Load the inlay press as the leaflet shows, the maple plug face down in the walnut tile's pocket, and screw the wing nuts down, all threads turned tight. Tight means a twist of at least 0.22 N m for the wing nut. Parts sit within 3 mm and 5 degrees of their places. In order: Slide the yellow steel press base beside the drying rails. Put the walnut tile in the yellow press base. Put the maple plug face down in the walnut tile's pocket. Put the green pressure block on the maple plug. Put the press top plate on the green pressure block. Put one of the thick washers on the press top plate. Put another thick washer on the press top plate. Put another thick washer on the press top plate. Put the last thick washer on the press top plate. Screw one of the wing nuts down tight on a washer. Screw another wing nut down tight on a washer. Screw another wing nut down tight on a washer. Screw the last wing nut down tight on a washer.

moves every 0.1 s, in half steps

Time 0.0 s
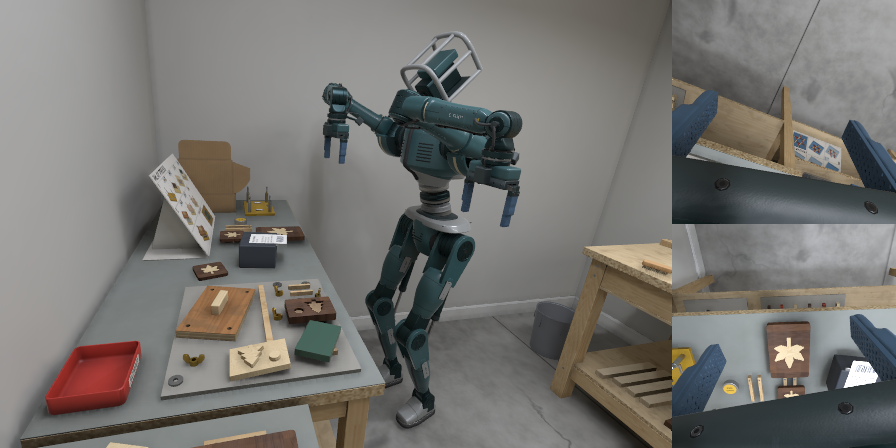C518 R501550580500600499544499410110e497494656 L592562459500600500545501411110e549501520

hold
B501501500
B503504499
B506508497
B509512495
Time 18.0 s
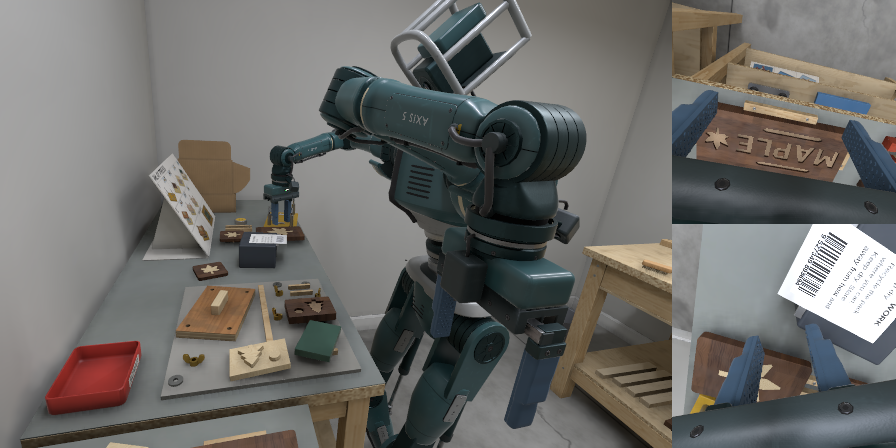C518 R461599531500600501434501425043e512530585 L535562323500600501527501404110e504501392

R545514388498466500527
R545512386498466500500e430494459
R543510386498464500524e421494447
R543512386500464500500e419498433
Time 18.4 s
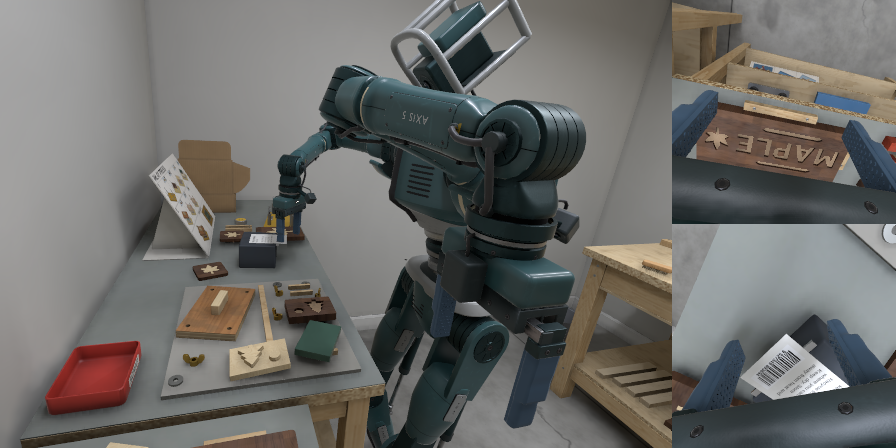C518 R469601509500600500453500412074e498529576 L535562323500600500527501404110e504501392

R545512386500466500517e415502421
R545510386498466500500e417502409
R545512386498464498500
R543512388498464498500
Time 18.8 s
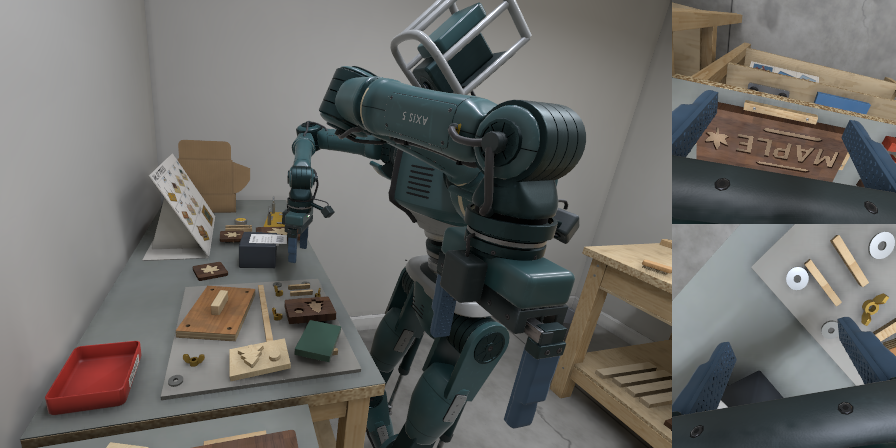C518 R480604481500600501481501402091e479530556 L535562323500600500527501404110e504501392

R543512388498466500500
R545512386498466500500
R545512386500466500500
R541512392500466500500e479512374
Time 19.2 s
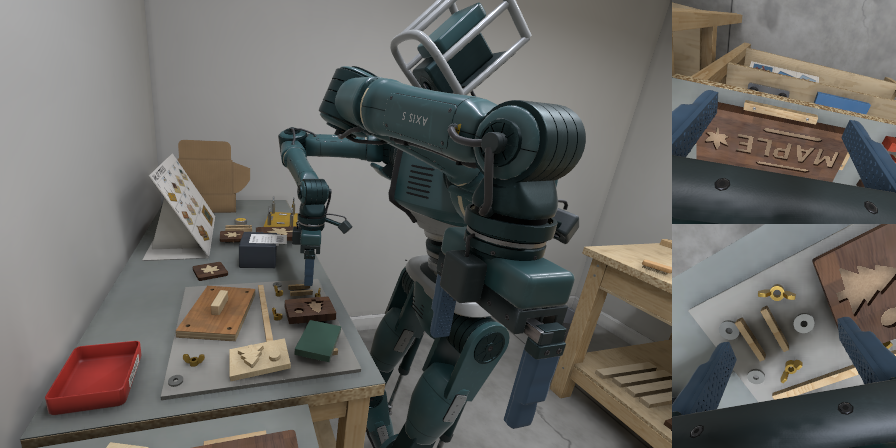C518 R488606459500600501504501400091e469534529 L535562323500600500527501404110e504501392

R539510402498468500500e491508388
R533508416498474500500
R525506432498480500500
R514504462498488500500
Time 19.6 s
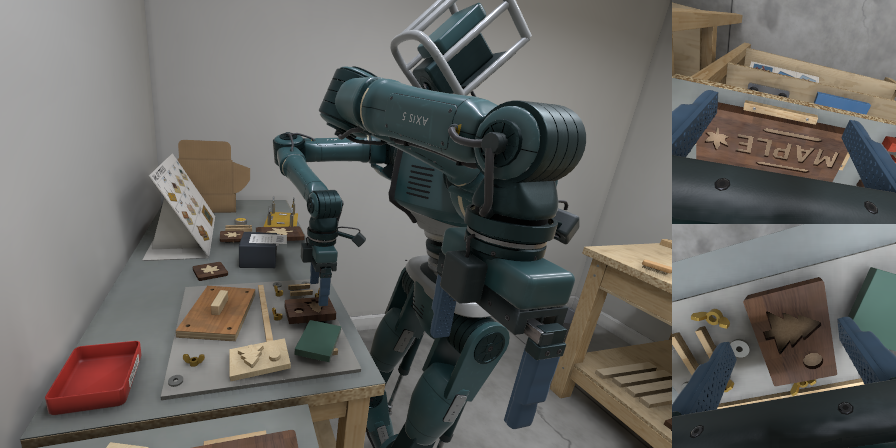C518 R496608439500600501525501403091e468536508 L535562323500600501527501404110e504501392

R506502488
hold
R500498500500500500500
hold
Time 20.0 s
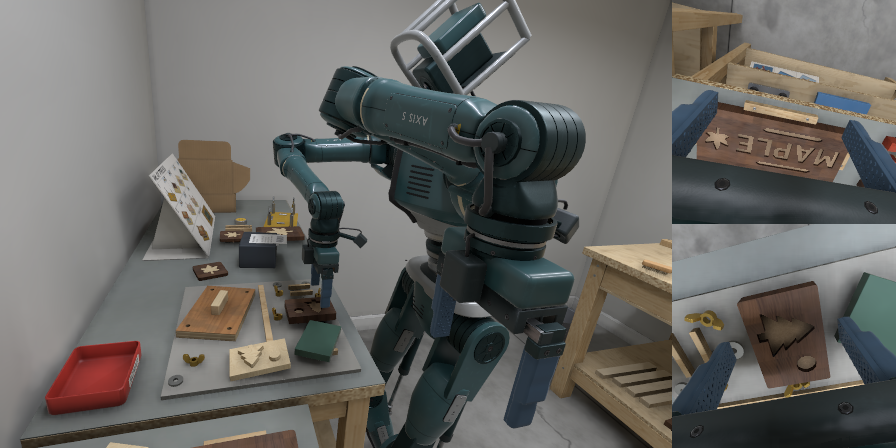C518 R496608439500600500526500403091e468536506 L535562323500600501527501404110e504501392

R500504500
R502524502
R504542502
R504542502
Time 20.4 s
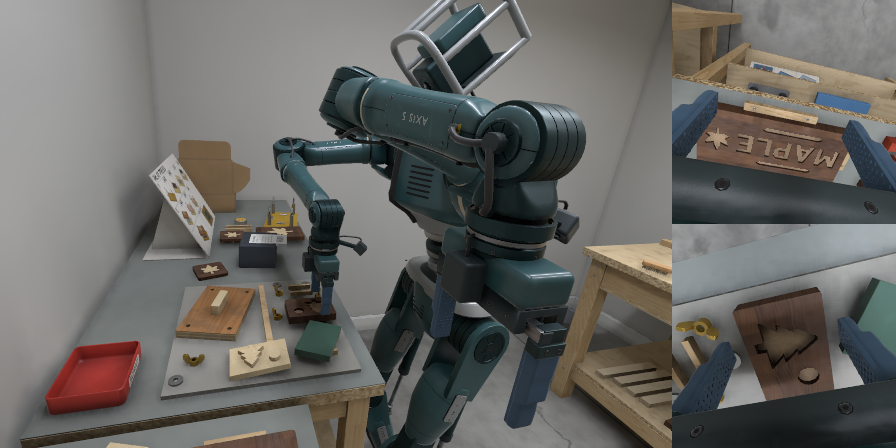C518 R496614439500600501526501403091e468539505 L535562323500600501527501404110e504501392

R502532502
R500520500
R500510500
R500504500
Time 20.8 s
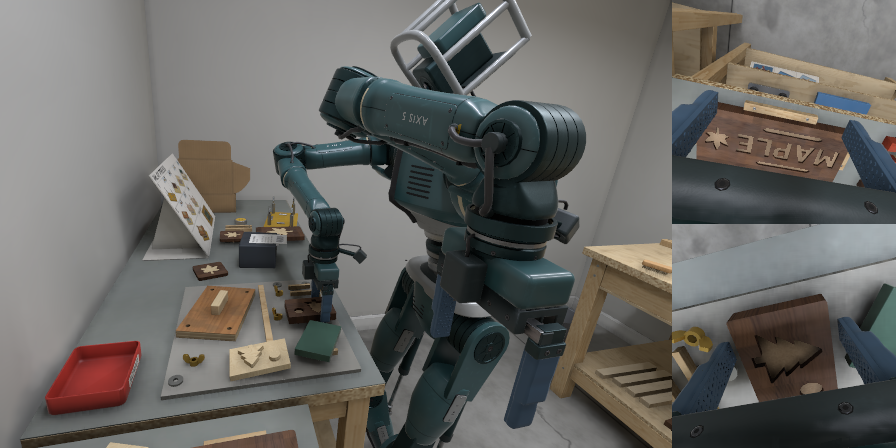C518 R496618439500600500526500403091e469541505 L535562323500600501527501404110e504501392

hold
hold
R500500500500500500475
hold
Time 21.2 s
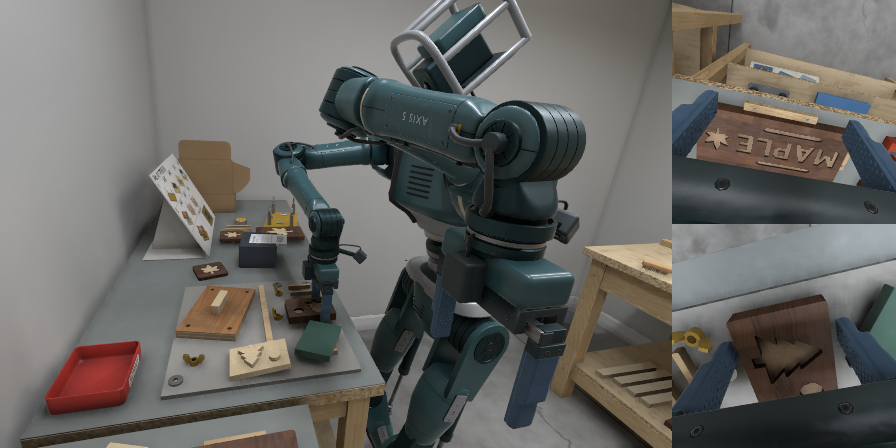C518 R497618439500600500526500403087e469542505 L535562323500600501527501404110e504501392

hold
hold
hold
hold
R500496500
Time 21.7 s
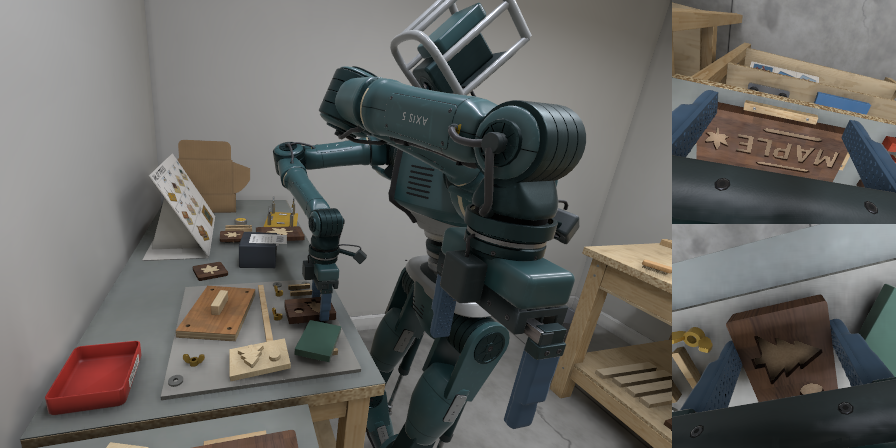C518 R497618439500600501526500403075e469542505 L535562323500600501527501404110e504501392

R500484500
R498468500
R498456500
R500452500
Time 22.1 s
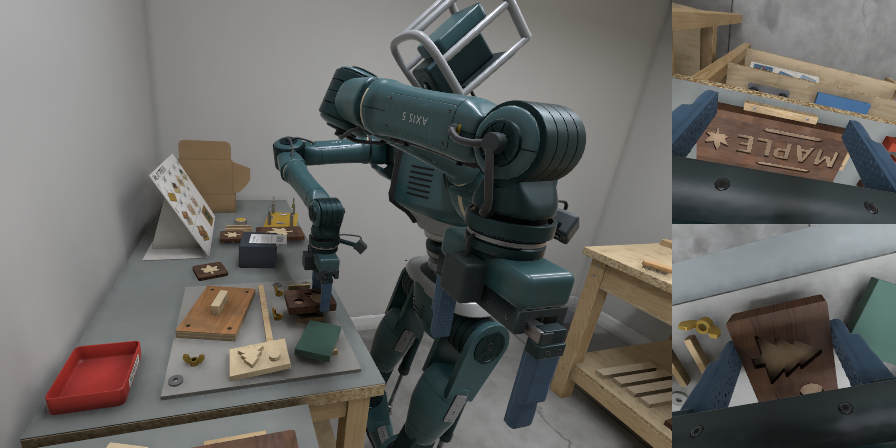C518 R496611439500600500526500403075e468538506 L535562323500600501527501404110e504501392

R500468500
hold
hold
R500500500
R498498504500502500500
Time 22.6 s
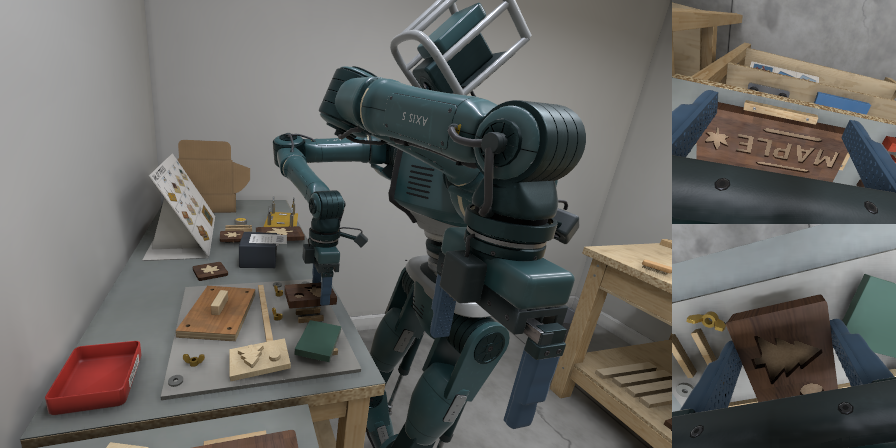C518 R496608439500600501526500403075e468536506 L535562323500600501527501404110e504501392

R482488528500508500500
R465478556500518500500
R451470583500524500500
R441466597500528500500
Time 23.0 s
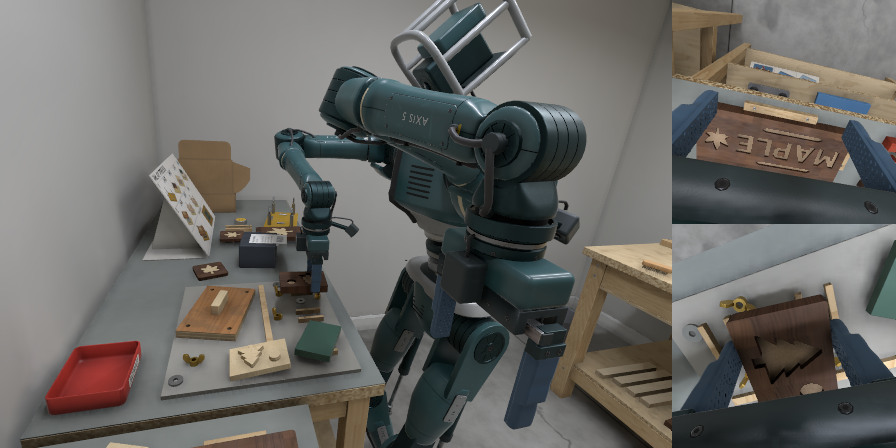C518 R490604450500600500514500401075e467533520 L535562323500600501527501404110e504501392

R437464601500530500500
R437462603502532500500
R439462603502532500500e539470612 Le500500500
R437462603502530500500
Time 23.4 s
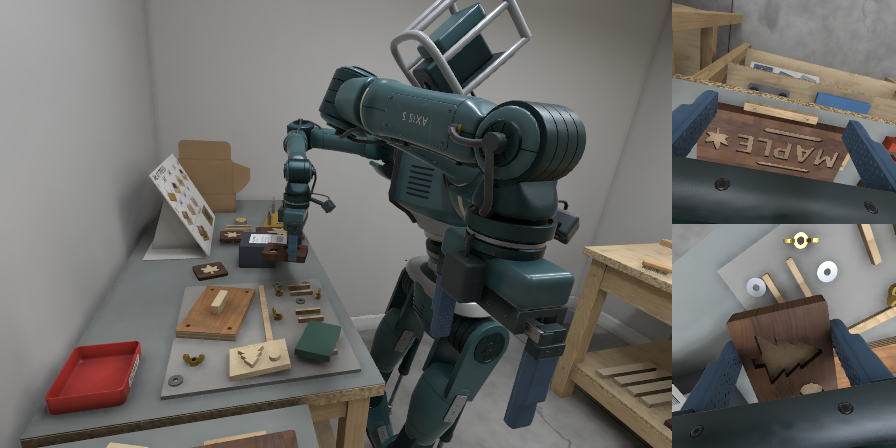C518 R476596473500600500491500400075e474527546 L535562323500600501527501404110e504501392

R437464603502530500500
R437464603502532500500
R437462603502532500500
R437462605502532502500
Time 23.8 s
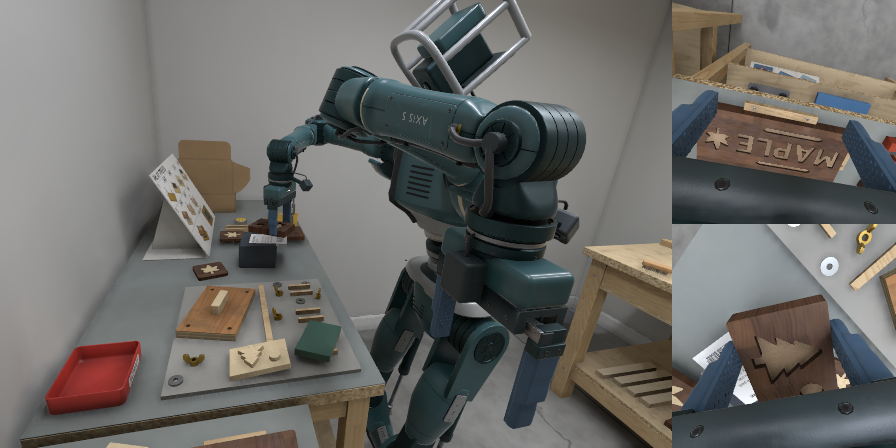C518 R464589492501600500471500404075e487525566 L535562323500600501527501404110e504501392

R445468609502530502500
R451472613500530500500
R461476616500532500500
R471482620502532500500
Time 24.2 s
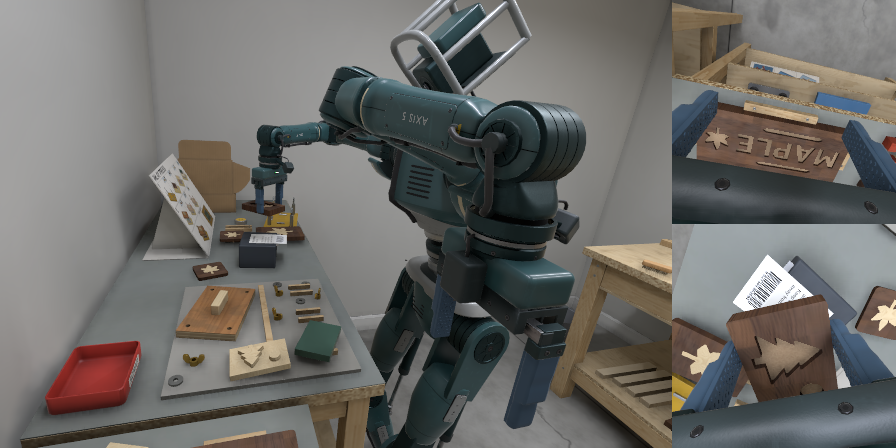C518 R452581520500600499446500416075e500526578 L535562323500600501527501404110e504501392

R483490624502530500500
R491494626502530500500
R497498626502532500500
R501500626502532500500
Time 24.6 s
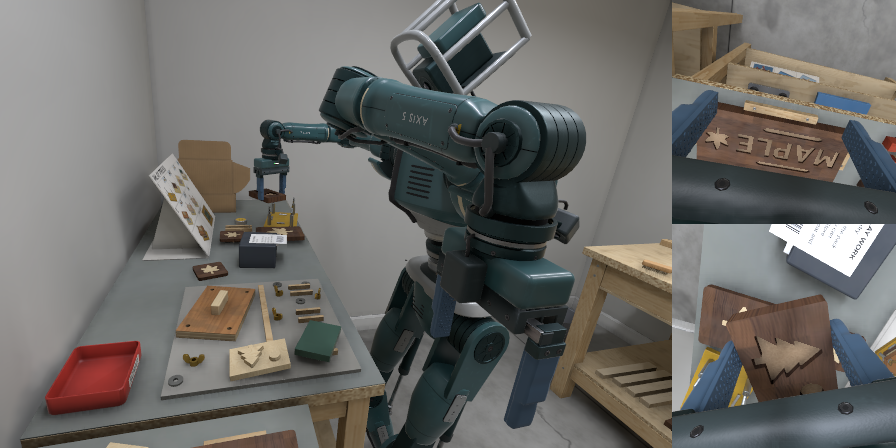C518 R450580547501600499428500431075e514528586 L535562323500600501527501404110e504501392

R501500626502530500500
R501498626502530500500
R501500624502532500500
R501502624502532500500
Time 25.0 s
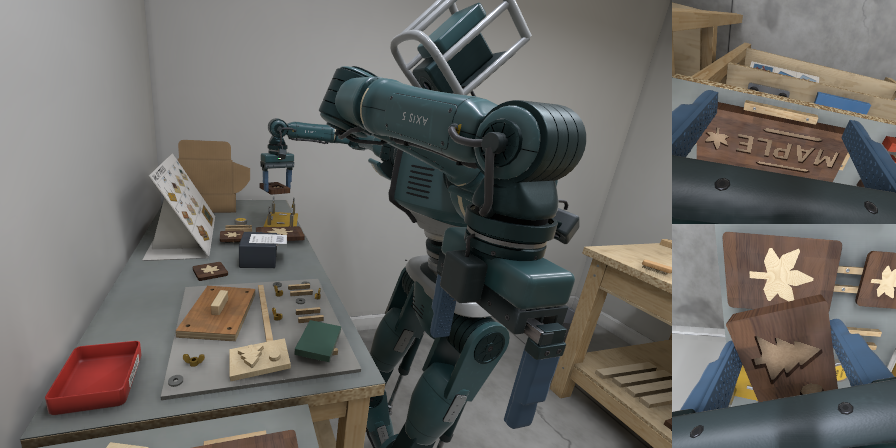C518 R450580571501600500415500447075e524529589 L535562323500600501527501404110e504501392

R501508624502530500500
R501520620502530500500
R501550606502530502500
R499580584502530502500
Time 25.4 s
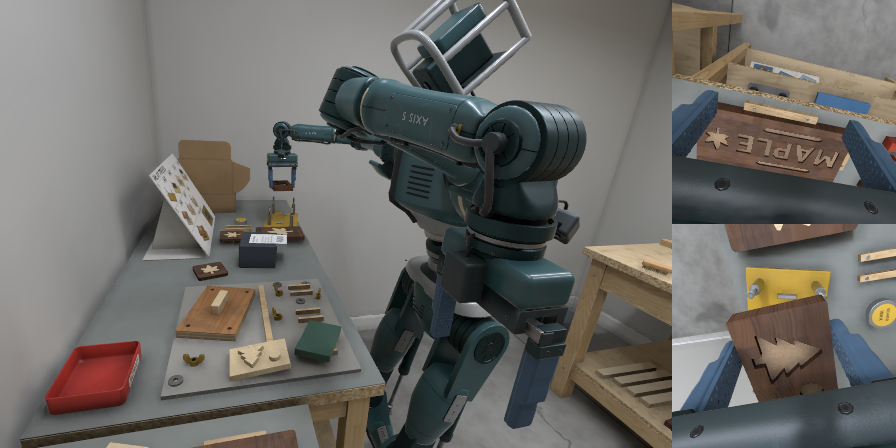C518 R451585600501600499404500471075e525530590 L535562323500600501527501404110e504501392

R499600552502530500500
R498604524502528500500
R500594506502522502500
R500576500500518502500
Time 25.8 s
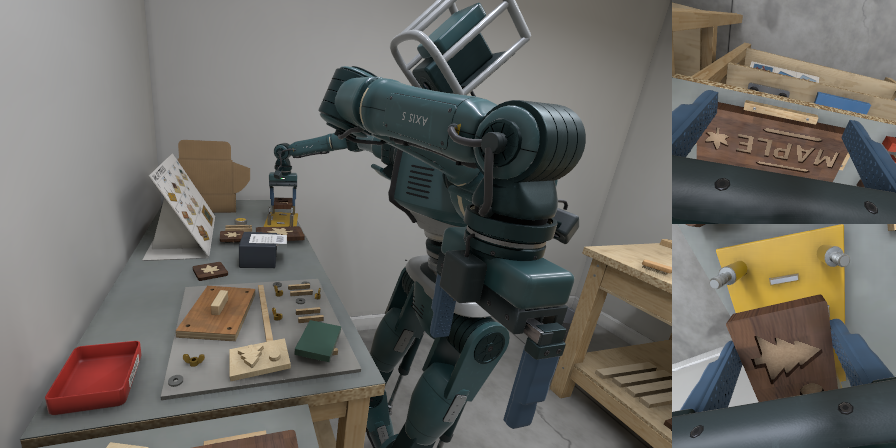C518 R451604608501600500401501489075e520531588 L535562323500600501527501404110e504501392

R500544498
R500514498500504500500
R500500498
hold
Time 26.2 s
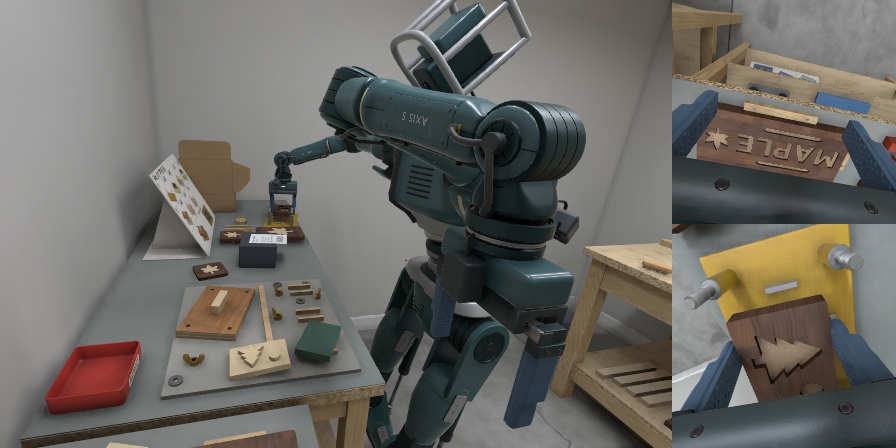C518 R451612608500600500400500496075e518531588 L535562323500600501527501404110e504501392

hold
hold
R494516496500498502500
R490532494498498502500
R492530496
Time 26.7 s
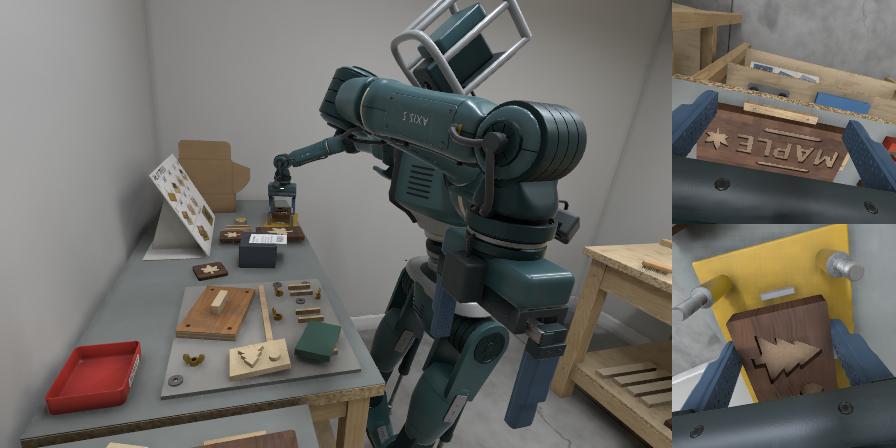C518 R450616607500600499400500495075e516532587 L535562323500600501527501404110e504501392

R496518500
R500510500
R500508500
R500506500
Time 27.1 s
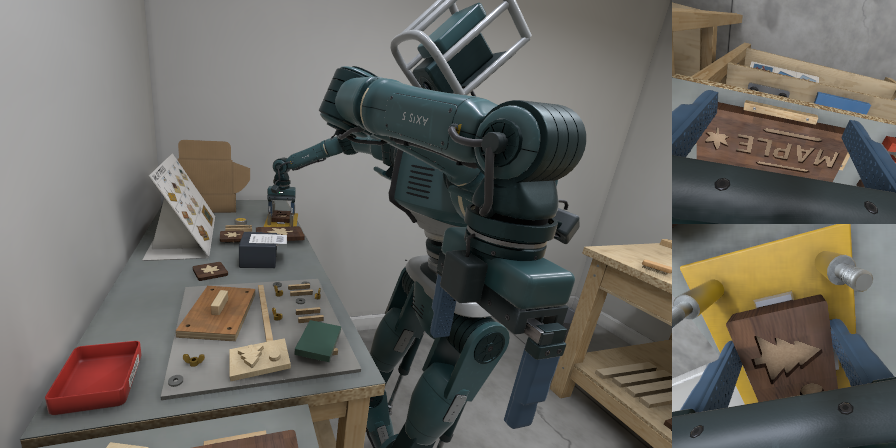C518 R450619607499600499400499496075e515533586 L535562323500600501527501404110e504501392

R500506500
R500504500
hold
hold
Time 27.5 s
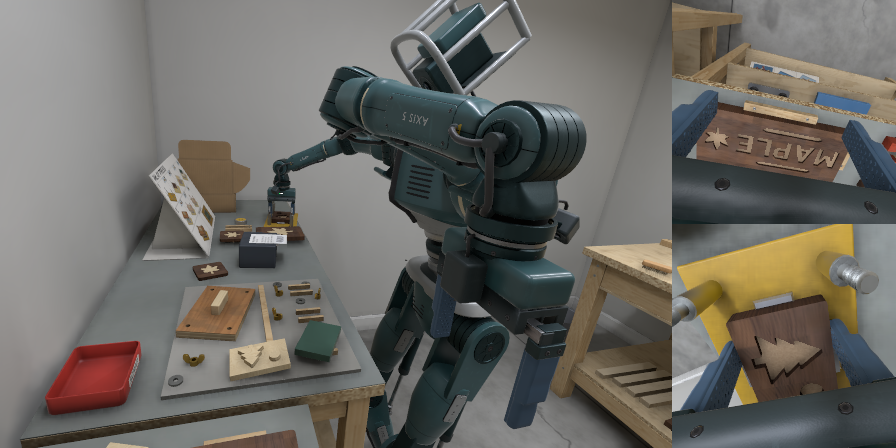C518 R450620607500600499400499495075e514533586 L535562323500600501527501404110e504501392

R500502500500500500514
hold
hold
R500500500
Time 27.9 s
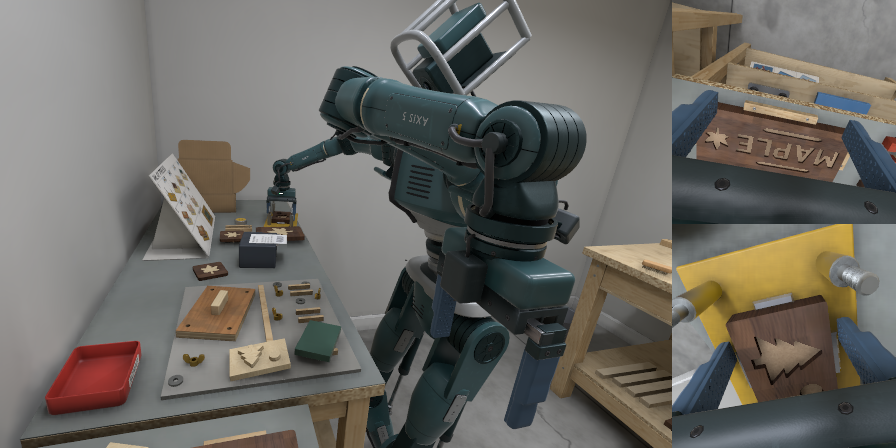C518 R449620607499600499400499495089e514533586 L535562323500600501527501404110e504501392

R500494500500498500500
R500466500500496500500
R498432498500490500500
R492408484500478500500
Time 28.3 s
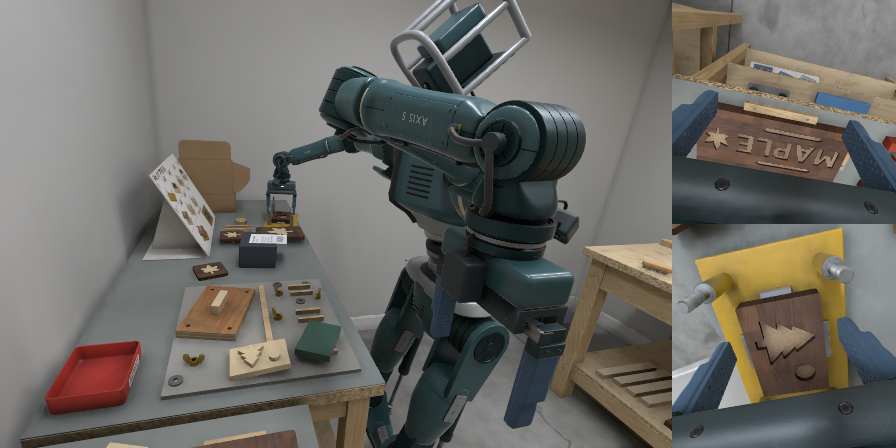C518 R449610607499600499401499489089e517532587 L535562323500600501527501404110e504501392

R484398466500468500500
R471408440500464500500
R459424420500464498500
R451442404500462498500
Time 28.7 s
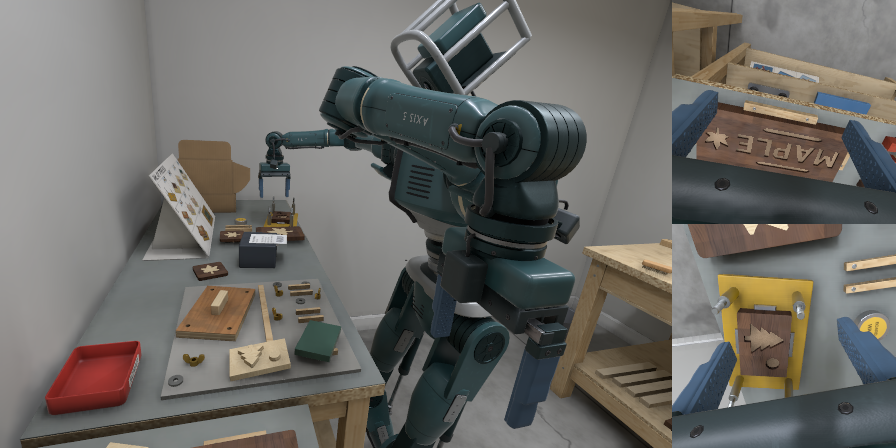C518 R442591593500600499407499463089e518530588 L535562323500600501527501404110e504501392

R449458395500462500500
R453468390500462500500
R459470386500462500500
R475474382500462500500e458490478 Le500500500
